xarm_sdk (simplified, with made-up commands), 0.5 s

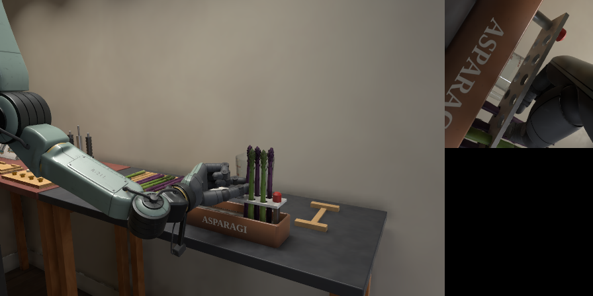R 115 -585 121, 22 -98 1, 96 22 16, 8, tips 19 39 149, 21 78 150, 8 54 81, -14 50 72. Base. Camera -639 -500 354, 98 -5 -18, -5 -100 0
arm.set_servo_cartesian([115.2, -585.0, 120.7, 85.5, 80.7, 8.3])
arm.set_gripper_position(58)
arm.move_thumb(19.3, 38.8, 149.3)
arm.move_index(21.1, 77.7, 150.1)
arm.move_middle(8.1, 53.8, 80.7)
arm.move_ring(-13.7, 49.7, 72.4)
base.move(0.0, 0.0, 0.0)

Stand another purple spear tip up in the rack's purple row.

arm.set_servo_cartesian([113.4, -575.8, 120.5, 85.5, 80.7, 8.3])
arm.set_gripper_position(65)
arm.move_thumb(19.3, 36.3, 148.8)
arm.move_index(20.7, 76.7, 150.1)
arm.move_middle(8.2, 52.5, 88.9)
arm.move_ring(-13.6, 48.3, 79.3)
